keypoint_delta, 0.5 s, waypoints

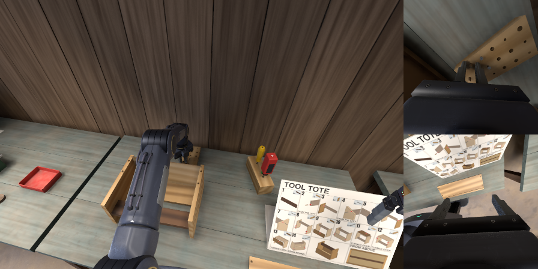R 456 453 178, 0 100 -1, 92 0 -39, 100. L -103 804 669, 0 100 0, 81 0 59, 20. Base. Head 23 42. Camera 850, 0 67 74, 100 0 0

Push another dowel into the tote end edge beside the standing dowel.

R500500500500500500500500500 L500494501484501488516501511
